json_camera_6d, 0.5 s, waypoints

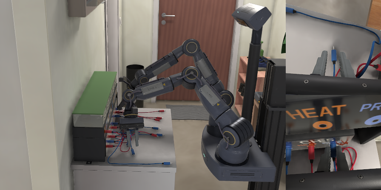R -132 70 2089, -57 76 31, 4 -36 93, 11. L -45 227 1684, 9 97 -23, -98 5 -17, 24. Base. Camera 858, 1 -93 -36
{"right": {"position": [-0.132, 0.070, 2.089], "rotation": [-0.819, -0.547, -0.173, 0.040, -0.356, 0.934], "gripper": 0.011}, "left": {"position": [-0.045, 0.227, 1.684], "rotation": [0.155, -0.240, -0.958, -0.984, 0.050, -0.171], "gripper": 0.024}, "base": [0.000, 0.000, 0.000]}

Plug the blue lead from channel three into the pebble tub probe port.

{"right": {"position": [-0.131, 0.071, 2.088], "rotation": [-0.810, -0.558, -0.179, 0.037, -0.353, 0.935], "gripper": 0.000}, "left": {"position": [-0.046, 0.239, 1.683], "rotation": [0.244, 0.031, -0.969, -0.967, 0.080, -0.241], "gripper": 0.024}, "base": [0.001, 0.000, 0.001]}
